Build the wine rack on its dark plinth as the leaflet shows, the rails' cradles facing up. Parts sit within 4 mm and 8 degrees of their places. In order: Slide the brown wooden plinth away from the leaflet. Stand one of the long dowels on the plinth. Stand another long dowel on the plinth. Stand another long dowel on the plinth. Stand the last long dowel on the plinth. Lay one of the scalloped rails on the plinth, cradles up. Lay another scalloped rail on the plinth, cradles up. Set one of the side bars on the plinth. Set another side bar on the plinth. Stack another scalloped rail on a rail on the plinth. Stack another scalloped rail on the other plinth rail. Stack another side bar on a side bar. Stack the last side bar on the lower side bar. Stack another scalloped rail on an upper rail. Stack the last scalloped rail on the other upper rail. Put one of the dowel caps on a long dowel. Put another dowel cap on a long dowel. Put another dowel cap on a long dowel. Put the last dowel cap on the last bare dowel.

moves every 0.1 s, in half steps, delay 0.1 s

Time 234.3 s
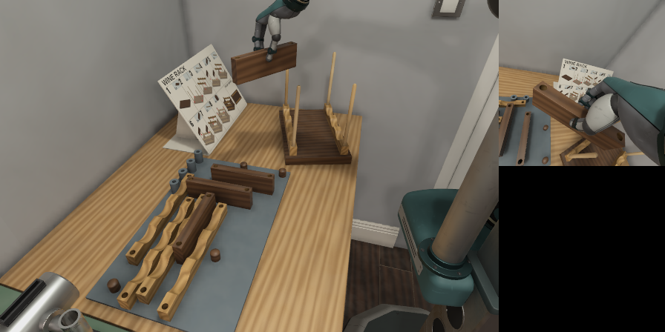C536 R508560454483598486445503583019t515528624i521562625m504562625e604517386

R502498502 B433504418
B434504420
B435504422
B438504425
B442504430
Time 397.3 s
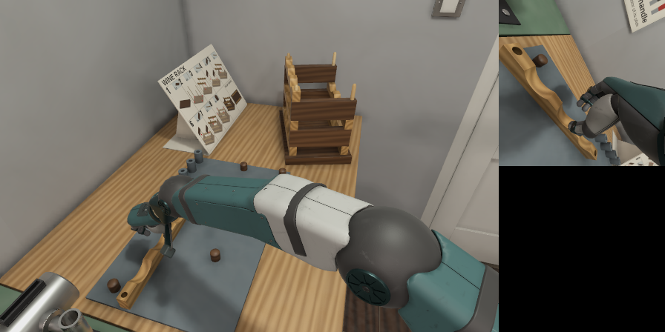C536 R439638375505594534404495527034t515523624i521571625m504571625e531563299

R500518500
R500536500
R500542502
R502538502
R500536500
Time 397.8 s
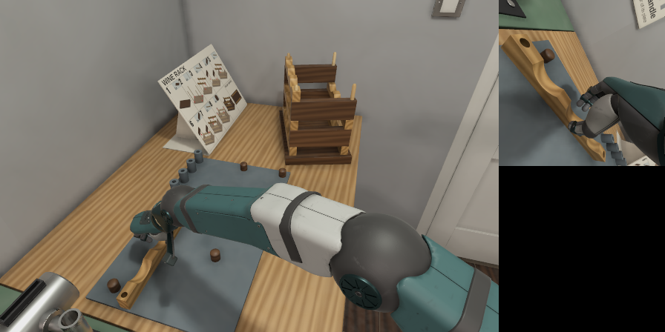C536 R439646375505594534404495527034t515523624i521571625m504571625e530567300

R500532500
R500520498
hold
hold
Rt500504501i500496501m500495500
hold
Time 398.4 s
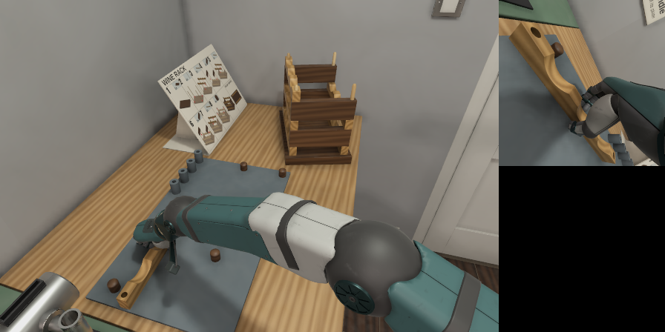C536 R439651375505594534404495527034t515523624i521571625m504571625e529570301

Rt500505500i500495500m500495500
Rt501506500i500493500m500495500
Rt501506500i500493500m500495500
Rt501500500i500494500m500494500
Rt500503499i500497499m500499499
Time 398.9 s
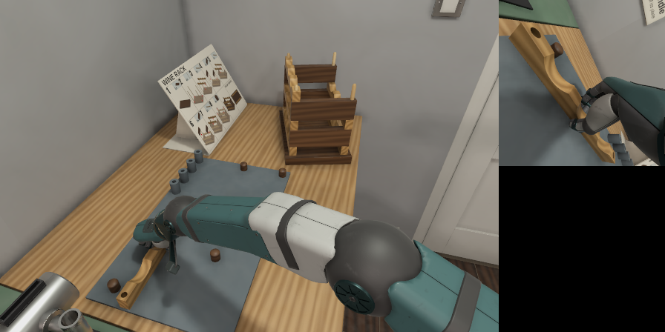C536 R439650375505594534404495527022t515527625i521564626m504564626e529570301

Rt501512497i500492497m500497498
Rt502522493i500488495m501495497
Rt503526491i499484494m501492497
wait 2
R502472502
R502446502
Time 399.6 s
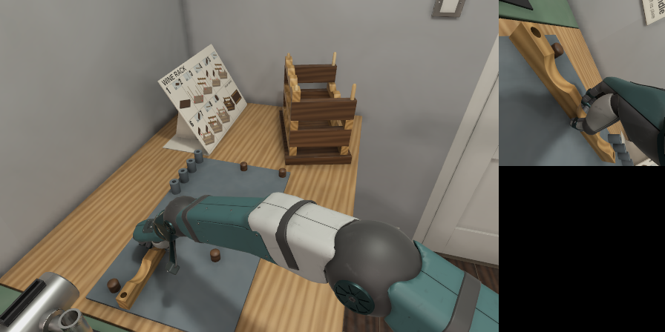C536 R439650375505594534404495527019t515529624i521562625m504563625e529570301

R500428500
R500424498
R500414500
R500402500
R502394500
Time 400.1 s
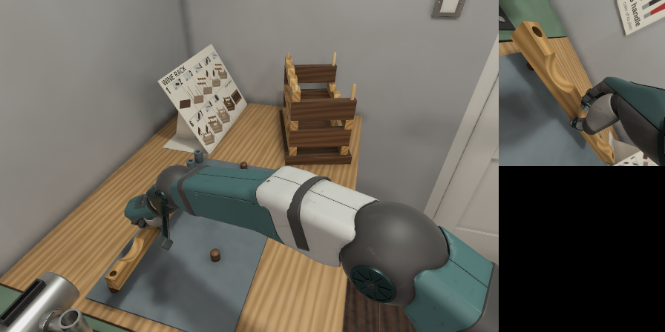C536 R439627375505594534404495527019t515529624i521562625m504563625e532559298

R502392500
R500392500
R500390500
R503390496
R507392491
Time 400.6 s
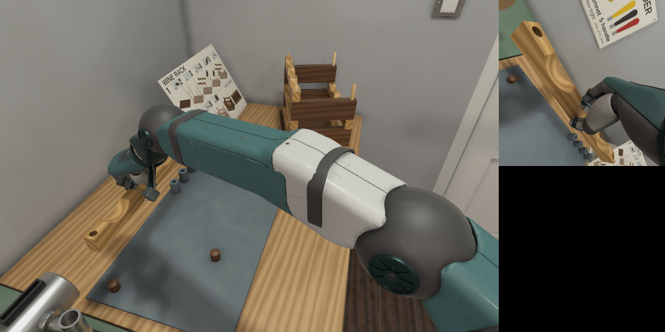C536 R439597375505594534404495527019t515529624i521562625m504563625e534554297

R516396476
R524406459500498500500
R536424437500496498500
R545444420498494498500
R550464410500494500500
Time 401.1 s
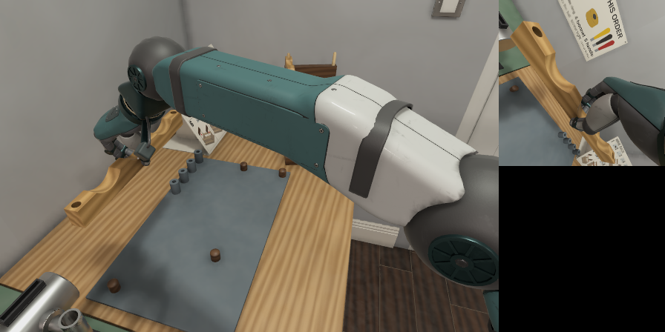C536 R446575362504594534403495524019t515529624i521562625m504563625e544535287

R553480407500494500500
R555488405498492498500
R553490403498492498500
R551490403498492498500
R551488403498490498500
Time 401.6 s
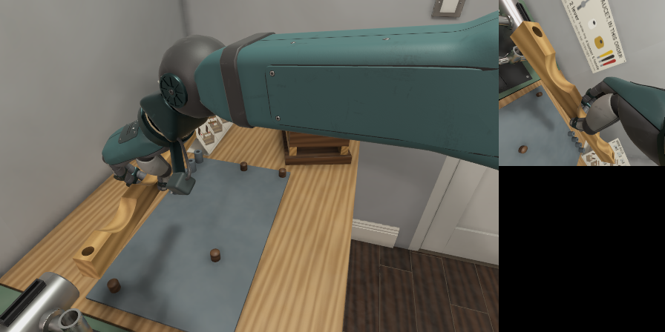C536 R460572339501594535402495518019t515529624i521562625m504563625e560519272

R553490405498490498500
R551490405498490500500
R551488403498488498500
R549488406498488498500
R540490421498490498500
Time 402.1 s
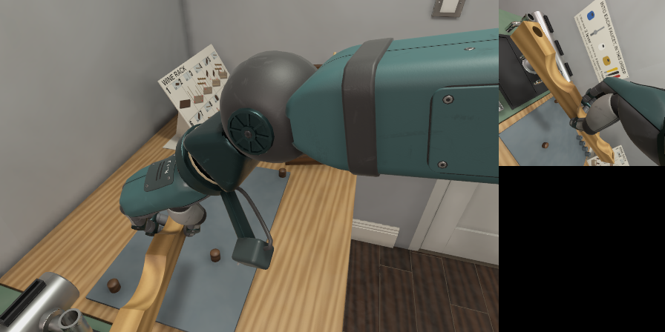C536 R474569313498594535400495508019t515529624i521562625m504563625e580510256

R531494440498492500500
R515496466
hold
hold
R498500498
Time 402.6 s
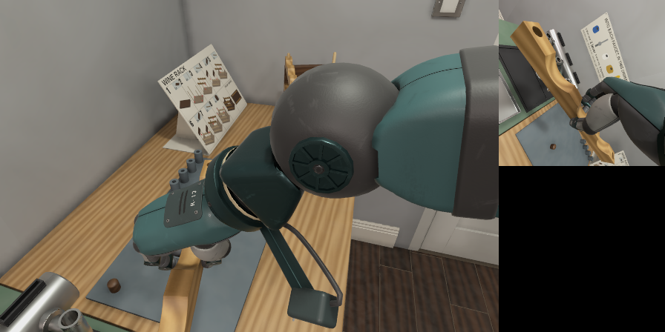C536 R480568303497594534400495503019t515529624i521562625m504563625e590509250

B501500499
B508500491
B522500477
R503500507t502523492m500491496 B538499462
B549498450
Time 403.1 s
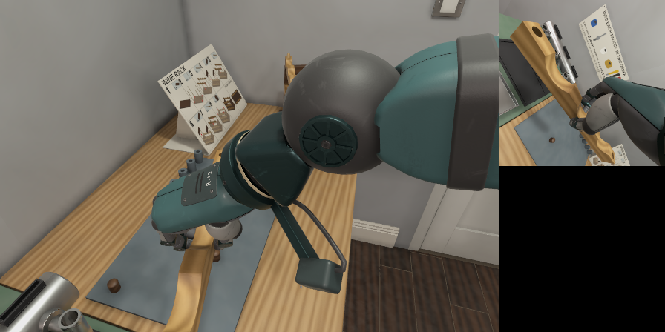C536 R485568313498594534400496508019t515529624i521562625m504563625e592509254

R501498504 B554497445
B554497446
B548498453
B538499464
R499498494 B523499477
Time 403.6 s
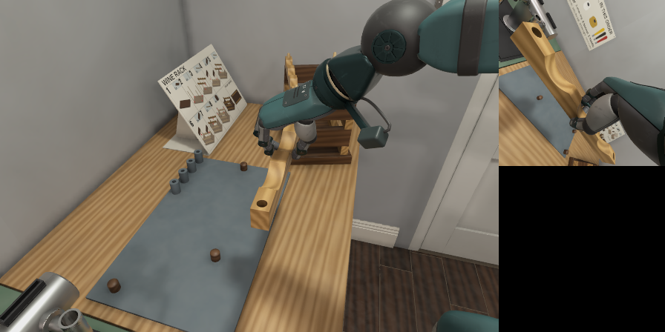C536 R513568358505594534404495527018t515529624i521562625m504563625e606509279

B509500491
R497498493 B505500501
B509500504
R503500505 B516500504
B523500505
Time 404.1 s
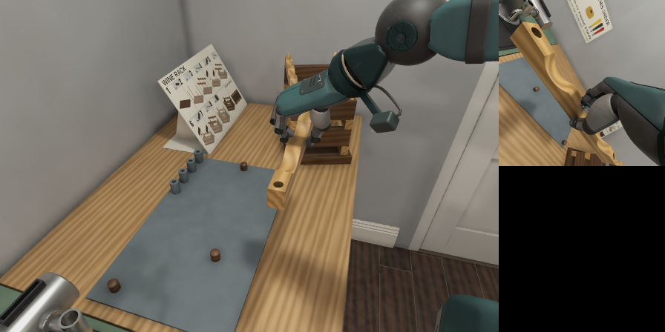C536 R518568365506594534404495528018t515529624i521562625m504563625e612509287

B529500507
B534500508
B539500509
B545500510
B550500512
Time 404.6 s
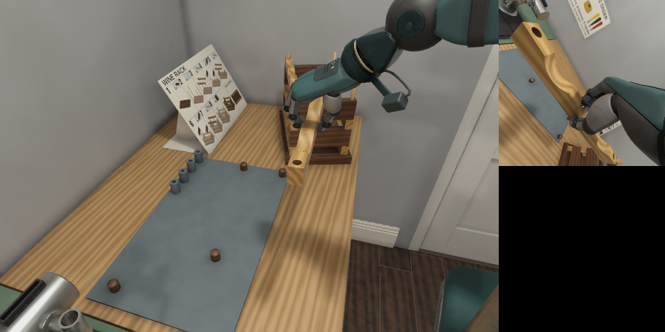C536 R525568377505594534404495526018t515529624i521562625m504563625e619509299

B554500512
B558501513
B562501515
B565501514
B567501514
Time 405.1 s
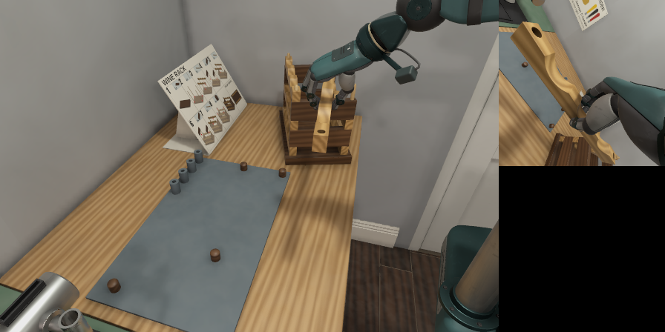C536 R538568403503594534402495521018t515529624i521562625m504563625e637509332

B570501515
B572501515
B573501515
B573501515
B573501516
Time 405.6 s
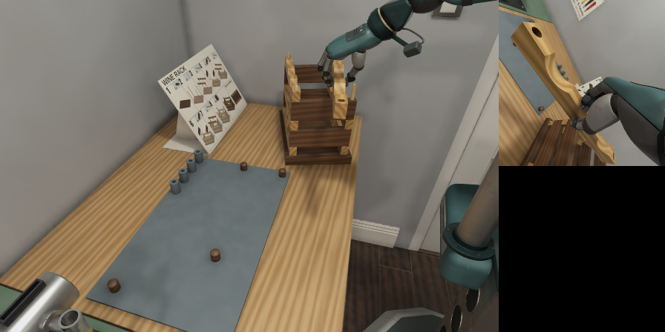C536 R550568432501594534401495515018t515529624i521562625m504563625e654509367

B573501516
B572501516
B571501515
B569501514
B566501514
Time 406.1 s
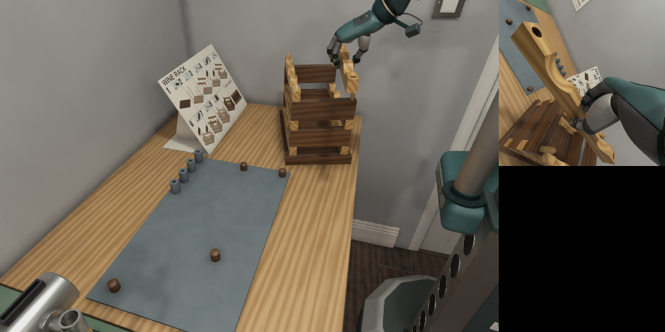C536 R561568462499594534401495509018t515529624i521562625m504563625e668509403

Rt501523492 B563501514
B560501513
B556501511
B552500510
B547500509
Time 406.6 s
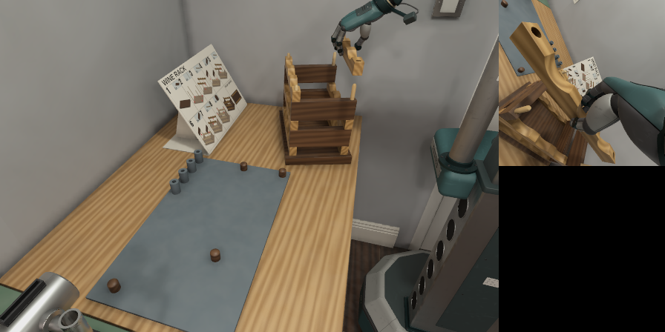C536 R568568487497594534400495505018t515529624i521562625m504563625e678509433

B542500510
B537500509
B532500508
B526500507
B520500505
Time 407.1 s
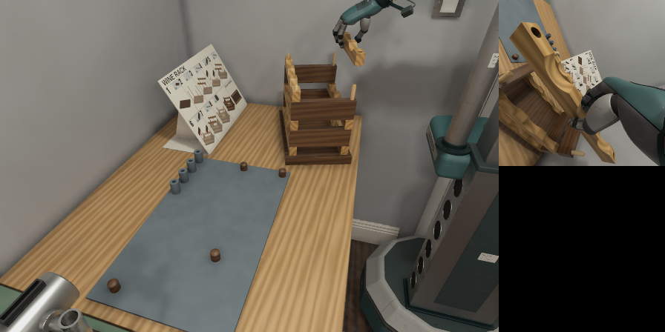C536 R572568501496594534400495502018t515529624i521562625m504563625e683509449

B514500503
B507500501
hold
hold
hold
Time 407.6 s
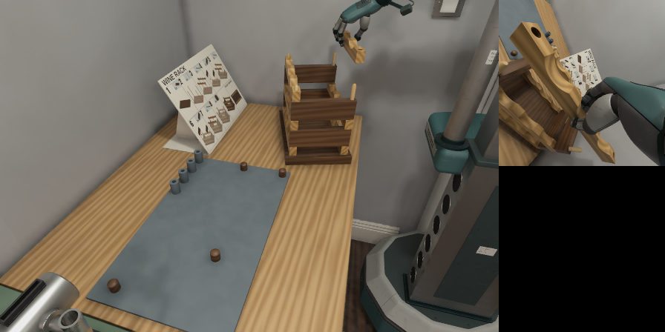C536 R573568505496594534400495501018t515529624i521562625m504563625e685509455

hold
R500516500 B500500500
R500534500502498500500
R500540502
R500534500502498500500
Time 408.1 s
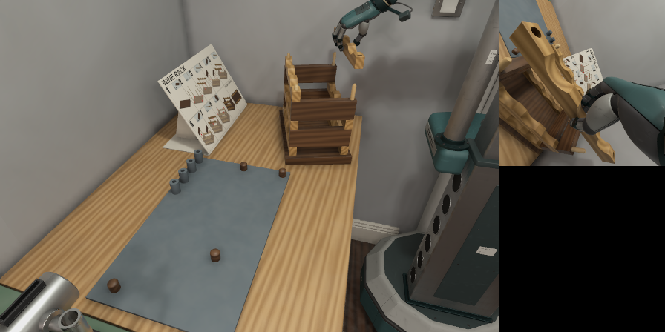C536 R573573505496594534400495500018t515529624i521562625m504563625e684509456

R500518498502498500500
R500504500
hold
hold
R500512498
R500522498
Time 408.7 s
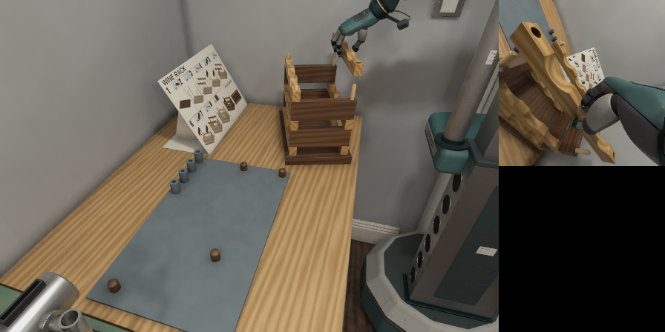C536 R573576505495593535400495499018t515529624i521562625m504563625e683509456

R500526498
R500524500
R500516500
R500504500
hold
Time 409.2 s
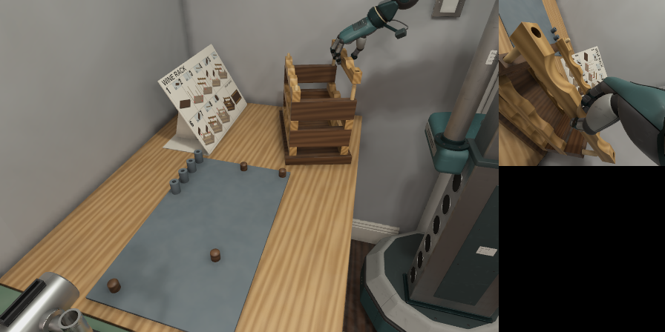C536 R572582505495593535400495499018t515529624i521562625m504563625e682509456

hold
R500504500498502500500
R502512500
R502516500
R502514498
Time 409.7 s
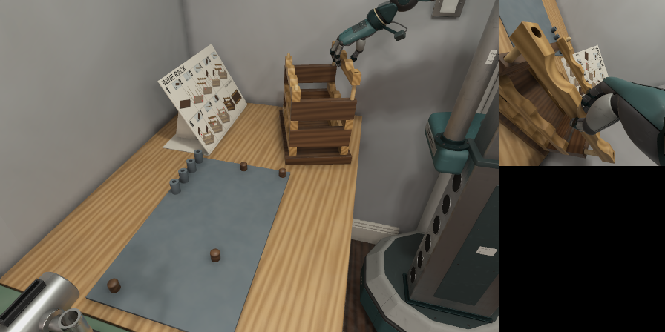C536 R573585505496594534400495500018t515529624i521562625m504563625e681509457

R500508498
hold
hold
hold
R500508500
R502518502
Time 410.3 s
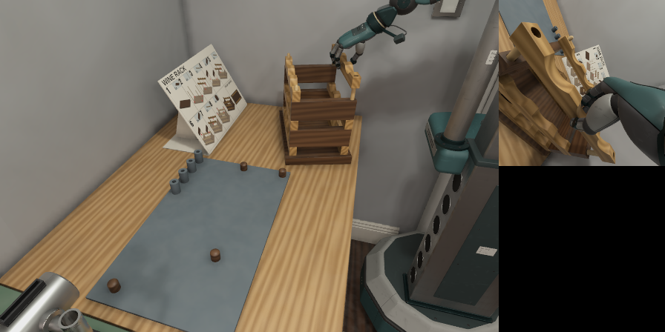C536 R573586505496594534400495500018t515529624i521562625m504563625e681509457

R502522502
R500522500502498500500
R500522500
R500522500
R502522500
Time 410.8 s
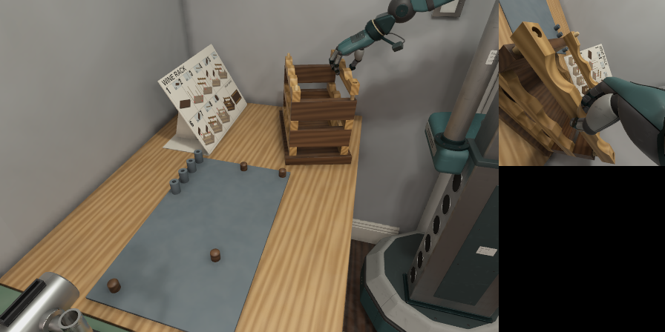C536 R573592505495593535400495499018t515529624i521562625m504563625e679509458

R502520500502498498500
R500512500
R500504498500500500500
hold
R500498500
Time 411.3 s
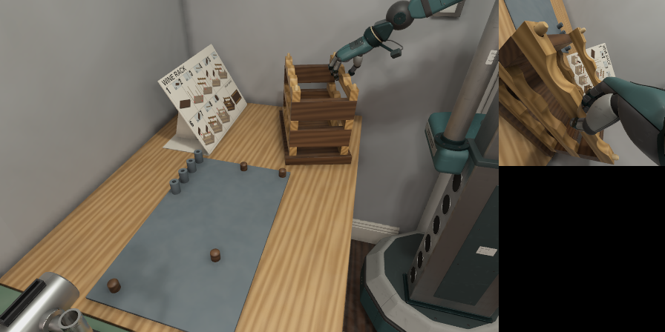C536 R573596505496593536400496499018t515529624i521562625m504563625e677510458

hold
R500500500t501518494i500488496m500494497
Rt500506499i500496499m500498499
Rt500499500i500501500m500501500
Rt500497500i500503500m500503500
Rt500496500i500505500m500505500
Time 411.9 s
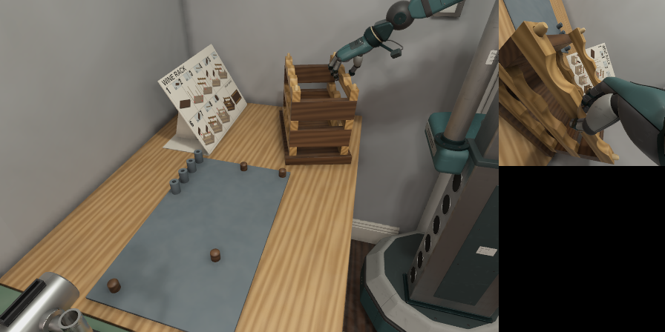C536 R573596505496593536400496499023t515527625i521564626m504564625e677510458

Rt500492500i500510500m500509500
Rt500495500i500507500m500507500
Rm500504500
hold
hold
R500496500
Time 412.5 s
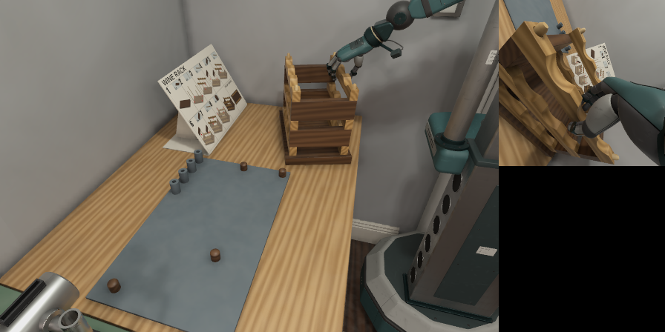C536 R573596505496593536400496499037t515521624i521573626m504573625e677510458

R500478500
R500456500
R502436500
R502422500
R500426500
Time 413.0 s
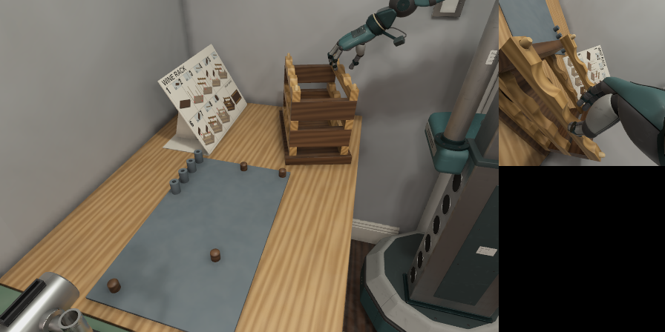C536 R573585505496593536400496499037t515521624i521573626m504573625e680509457

R500440500
R500468500
R500488500
hold
hold
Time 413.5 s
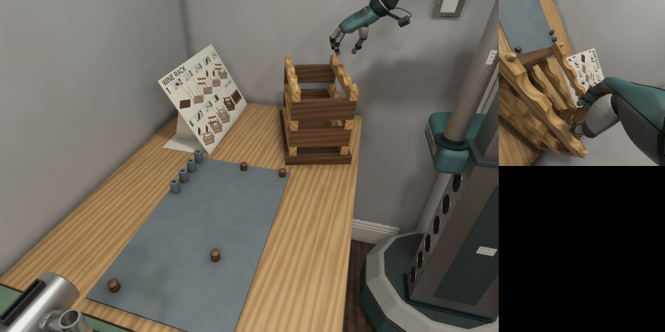C536 R573575505496593536400496499037t515521624i521573626m504573625e684509456

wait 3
R502502502
hold
R500500500
hold
hold
B500500505
B498500518
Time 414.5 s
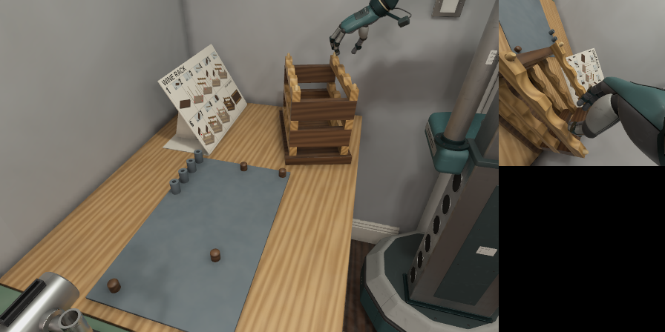C536 R572575505496593536400496498037t515521624i521573626m504573625e683509456

B496500535
R499500496 B494500551
B494500560
B494500562
B494500557
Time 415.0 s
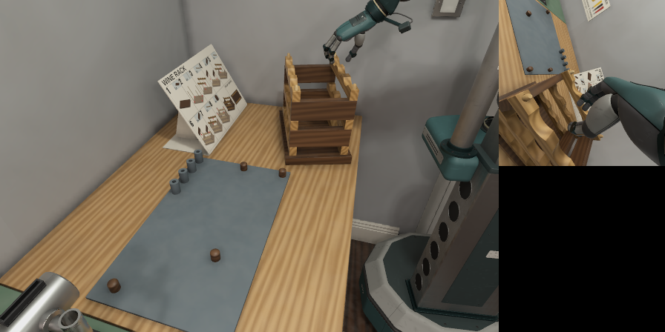C536 R562575480489593534402496480037t515521624i521573626m504573625e680509453

B495500546
B497500530
B499500512
R501500504
hold
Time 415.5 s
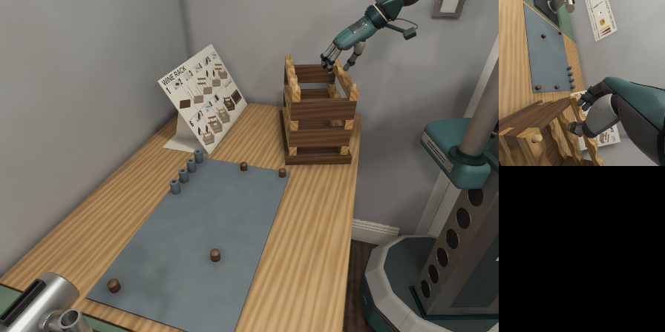C536 R558575467486593533405496470037t515521624i521573626m504573625e678509451

hold
hold
R474512488494502499500t501498500i500502500m500502500
R447526474488506498500
R425538462484508496500
